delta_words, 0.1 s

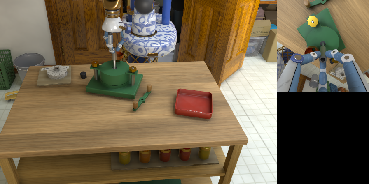R -95 566 1091, 1 100 0, -96 1 -29, 14, tips 0 -14 146, 13 7 146, -14 8 146. Base. Camera 761, 1 59 81, 100 -2 0

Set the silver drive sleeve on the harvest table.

R left 3 up 49 tipaway 0 close 14t500511495i486493492m512492493 B500500500
